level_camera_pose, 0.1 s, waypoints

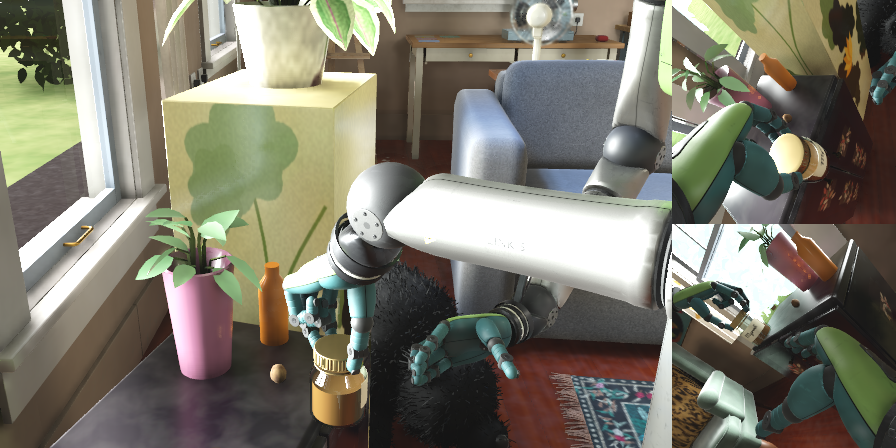R 167 482 746, -18 3 -98, -98 -1 18, 96, tips 15 -12 123, 21 106 124, 4 106 125, -13 107 122, -28 104 102. L 3 385 632, 0 100 -2, 52 -1 -85, 45, tips 15 -17 125, 24 -77 125, 4 -77 125, -10 -41 57, -21 -41 52. Camera 492, 0 36 93, 100 0 0
R542620437482503402402499518096t500500500i500500500m500500500r500500500l500500500 L501596408500600498552499415045t500500500i500500500m500500500r500500500l500500500

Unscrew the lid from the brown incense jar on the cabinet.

R542620436482504402402499518096 L504596408500600499532499405030t505455483i497527493m501523492r501500500l501501501
